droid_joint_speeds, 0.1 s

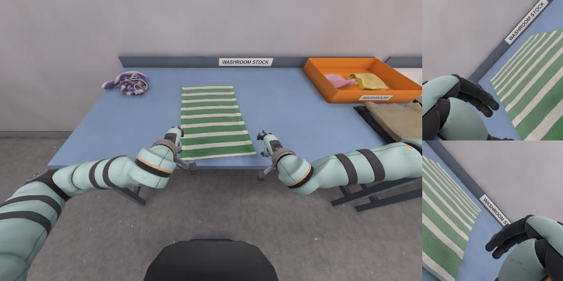R joints 85 73 -103 137 19 -89 140, 498 -190 843, 49 4 -87, 87 7 49, 44, tips 9 8 104, 18 64 105, 3 64 105. L joints 56 45 -52 138 51 -128 120, 477 105 888, 38 0 -93, -93 0 -38, 40, tips 13 -13 105, 17 -66 105, 4 -66 105. Torso joints 172. Base. Head 0 40. Camera 191 -1 1278, 60 0 -80, 0 -100 0

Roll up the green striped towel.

[0.38, 0.14, 0.09, 0.10, 0.78, 0.30, -0.39, 0.53, 0.000, 0.000, 0.000, 0.000, 0.000, 0.000, 0.000, 0.000, 0.000, 0.00, 0.00, 0.00, -0.01, 0.00, 0.00, 0.00, 0.50, 0.000, 0.000, 0.000, 0.000, 0.000, 0.000, 0.000, 0.000, 0.000, 0.000, 0.000, 0.000, 0.00, 0.00, 0.00]
